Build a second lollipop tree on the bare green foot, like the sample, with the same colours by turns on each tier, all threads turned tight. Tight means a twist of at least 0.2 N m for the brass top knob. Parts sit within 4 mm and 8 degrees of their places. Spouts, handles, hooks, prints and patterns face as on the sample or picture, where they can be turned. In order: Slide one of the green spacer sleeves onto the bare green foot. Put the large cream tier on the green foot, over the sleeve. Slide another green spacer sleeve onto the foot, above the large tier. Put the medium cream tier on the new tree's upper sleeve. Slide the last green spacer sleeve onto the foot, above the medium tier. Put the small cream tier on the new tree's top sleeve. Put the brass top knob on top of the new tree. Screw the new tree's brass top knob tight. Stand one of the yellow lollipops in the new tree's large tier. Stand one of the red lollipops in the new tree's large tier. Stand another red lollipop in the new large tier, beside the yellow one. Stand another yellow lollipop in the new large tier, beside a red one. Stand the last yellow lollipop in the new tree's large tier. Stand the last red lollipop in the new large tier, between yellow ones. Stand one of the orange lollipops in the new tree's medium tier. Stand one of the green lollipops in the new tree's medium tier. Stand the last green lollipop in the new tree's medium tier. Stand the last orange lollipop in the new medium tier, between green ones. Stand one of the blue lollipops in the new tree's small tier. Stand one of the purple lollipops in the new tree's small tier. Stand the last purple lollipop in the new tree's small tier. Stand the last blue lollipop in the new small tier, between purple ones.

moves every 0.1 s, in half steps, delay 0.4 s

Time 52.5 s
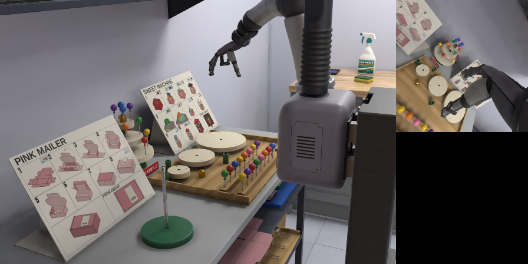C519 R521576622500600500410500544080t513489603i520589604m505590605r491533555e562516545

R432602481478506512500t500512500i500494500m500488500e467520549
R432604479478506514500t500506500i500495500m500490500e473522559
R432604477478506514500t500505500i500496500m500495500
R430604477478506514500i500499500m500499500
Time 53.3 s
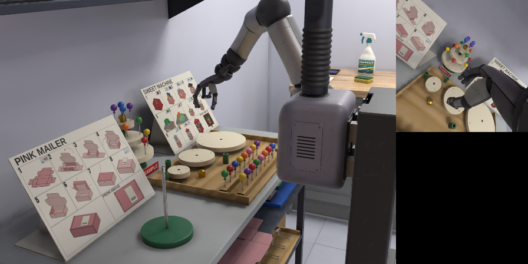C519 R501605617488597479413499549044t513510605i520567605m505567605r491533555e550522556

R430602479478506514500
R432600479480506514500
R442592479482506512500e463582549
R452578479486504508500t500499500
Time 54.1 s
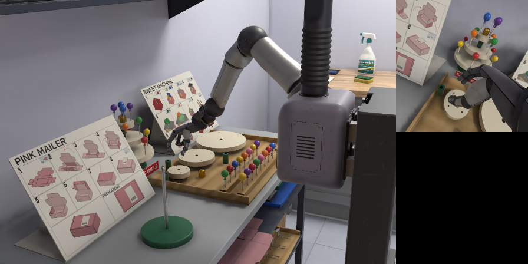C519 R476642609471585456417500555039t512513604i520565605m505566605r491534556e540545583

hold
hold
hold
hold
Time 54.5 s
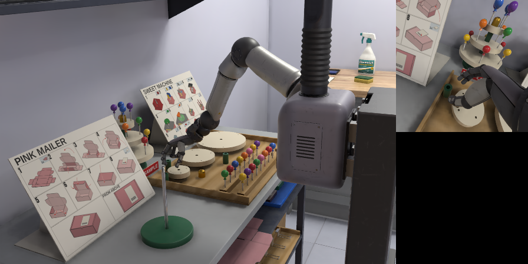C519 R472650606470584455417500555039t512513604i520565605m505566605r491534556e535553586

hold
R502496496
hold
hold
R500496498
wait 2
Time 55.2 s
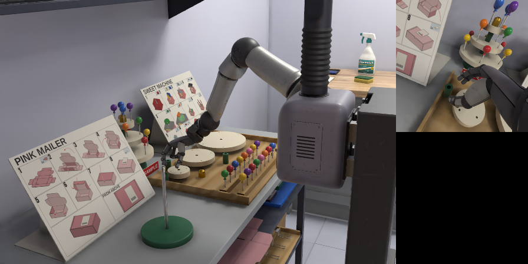C519 R472650605470584455417500555039t512513604i520565605m505566605r491534556e535553586

hold
R488524486t500505500i500495500m500496500
R476546476
R474550476i500495500m500496500
R480534482t500504500i500495500m500496500
R492518490t500504500i500495500m500496500
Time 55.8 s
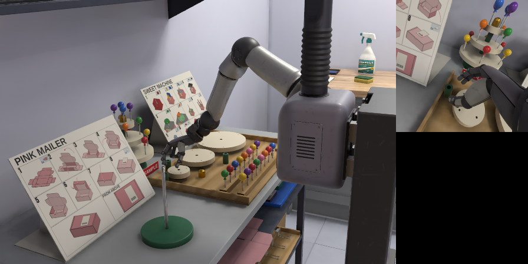C519 R472650605470584455417500555039t512513604i520565605m505566605r491534556e535553586

R498506494i500495500m500496500
Rt500504500i500495500m500496500
Rt500504500i500495500m500496500
Rt500504500i500494500m500496500
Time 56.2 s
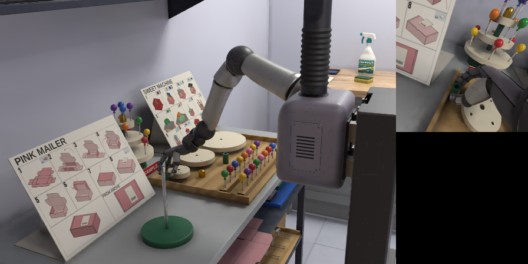C519 R467658602470584455417500555028t513519604i520558605m505560605r491534556e531559586

Rt500499500i500499500m500496500
Rm500496500
R502494498m500496500
R500474498m500495500
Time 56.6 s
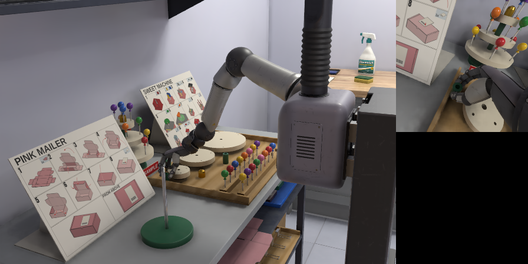C519 R467659602470584455417500555019t513523605i520553606m505555605r491534556e531560586

R500450494500498500500t500506499i500496499m500500499
R502426476502490500500t501512497i499494498m500498498r500500498
R505414454502480500500t501513497
R509416426502472500500i499494498m500496498r500500497
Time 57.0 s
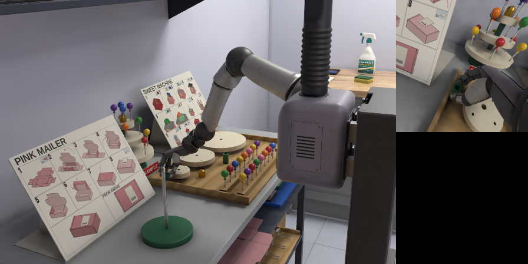C519 R467658602470584455417500555018t512521605i520552606m505551605r491534556e531560586

R510422404502470500500e515428450
R512426392502468500500t501512497i499493498m500495498r500500498e515430442
R512428386504468500500t502513497i499492498m500494498r500500498
R512428386504468500500t502514496r500500498
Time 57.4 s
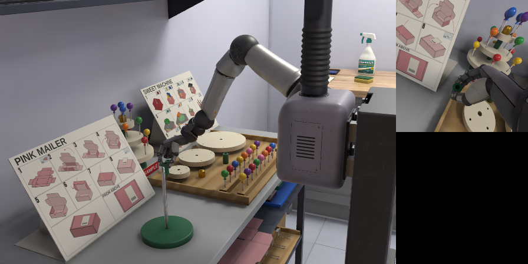C519 R468645597473584453413499549015t512523604i520551605m505552605r491534554e534551583

R512430386502470500500r500500498
R512430386502468500500r500500498
R512430386502468500500i498492497r500501498e527452428
R512428386502468500500e529456421
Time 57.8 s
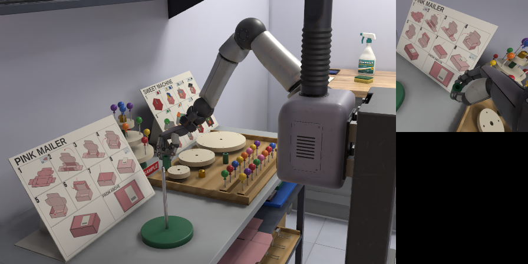C519 R470632578483585451405499531015t512524604i521551606m505551605r491534551e537538573

R510428386502470500500e531460421
R510428386502470500500r500501498e533466423
R512430388502470500500e535470425
R512434392502470500500e537476443
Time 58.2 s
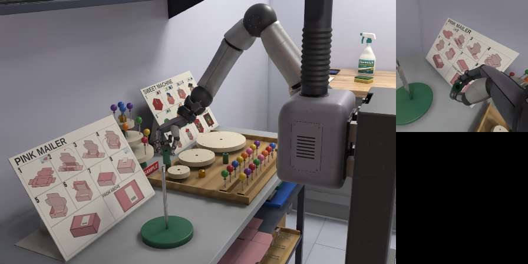C519 R472620558492586450401498512014t513524604i521551606m506551605r491534549e542528561

R510442402502472500500e535482463
R507468428502478500500e520490484
R503494456
R502508480500494500500t502511497i498493498m499495498r500501500
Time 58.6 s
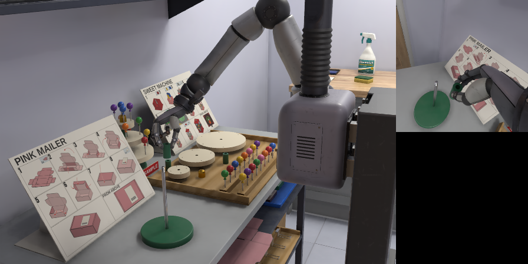C519 R475607537502587451400498493014t513524604i521551605m506551605r491536547e548521547

Rt502509498i498494498m499496498
hold
Rt501509498
Ri499494498m500497499
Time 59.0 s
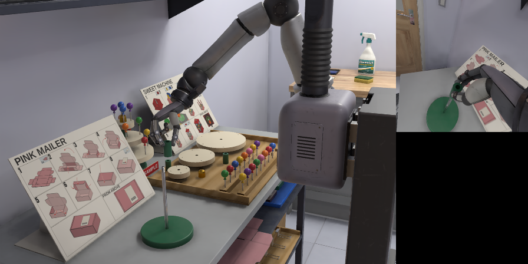C519 R476602525508588453402498481014t513524604i521551605m506551605r491536547e552519542

hold
hold
R498500500
R498502500
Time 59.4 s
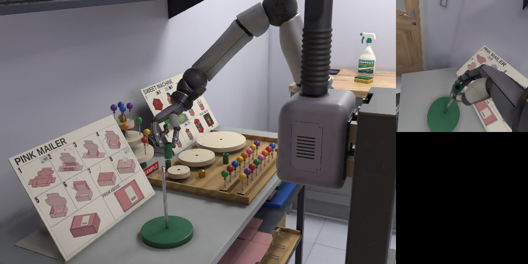C519 R476603525508588452402498480015t513523604i520551605m505551604r491536547e552519542

hold
hold
hold
R488508496496500498500
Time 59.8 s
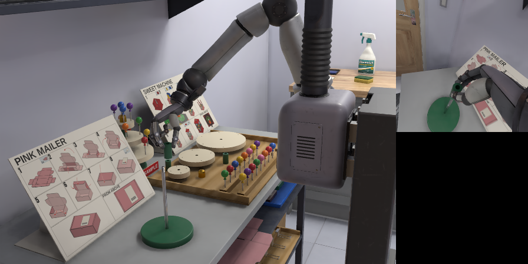C519 R476603525508588452402498480015t513523604i520551605m505551605r491536547e552519542

R476518496492500494500
R476526496492500494500t500510497
R484526498
R494516498
hold
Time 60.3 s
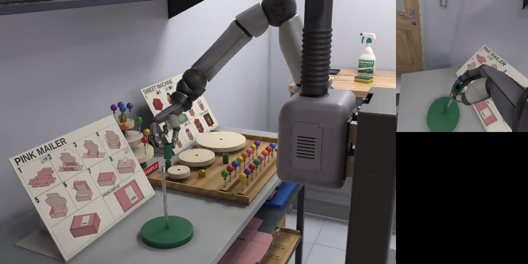C519 R476603525508587452402498480015t513523604i520551605m505551605r491536547e550520543

hold
hold
hold
R500502500
